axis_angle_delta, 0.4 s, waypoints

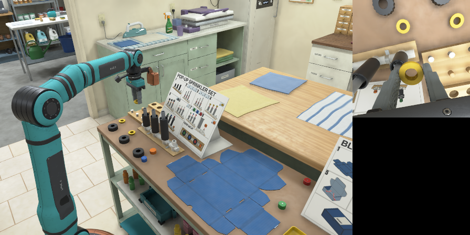R 674 55 178, 0 1 -100, 38 92 1, 36. Base. Camera -327 -784 793, 74 45 -49, 50 -87 -4

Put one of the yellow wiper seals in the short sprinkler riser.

position: 0.5 -3.9 -1.3; rotation: -0.98 0.18 0.08 0.3; gripper: 3.6
base: 0.0 0.0 0.0
